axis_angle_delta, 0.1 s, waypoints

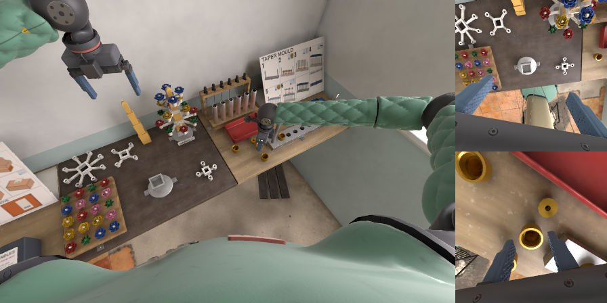R 633 -227 56, 0 0 -100, 92 -40 0, 49. L 588 252 464, 0 0 -100, 0 -100 0, 110. Base. Camera 132 -7 839, 52 -6 -85, -12 -99 0

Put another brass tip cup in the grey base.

right position: 0.0 0.0 -1.7
left position: 0.0 0.0 0.0
base: 0.0 0.0 0.0
